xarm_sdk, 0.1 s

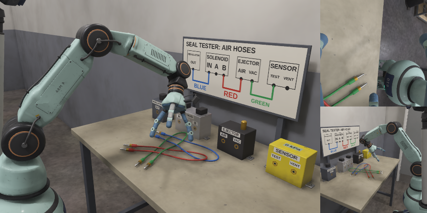R 392 -201 1006, -53 -44 -73, -84 39 38, 142, tips 0 -82 147, 71 41 147, -71 41 147. Base. Camera -160 -843 1388, 59 75 -32, 79 -62 0
arm.set_servo_cartesian([391.7, -200.9, 1005.6, 152.8, -34.9, -98.2])
arm.set_gripper_position(850)
arm.move_thumb(0.0, -81.9, 146.6)
arm.move_index(70.8, 40.8, 146.7)
arm.move_middle(-70.8, 40.9, 146.7)
base.move(0.0, 0.0, 0.0)

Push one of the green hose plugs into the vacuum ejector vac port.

arm.set_servo_cartesian([402.3, -145.7, 1002.0, 151.9, -37.3, -104.7])
arm.move_thumb(0.0, -81.8, 146.7)
arm.move_index(70.7, 40.7, 146.8)
arm.move_middle(-70.7, 40.7, 146.8)
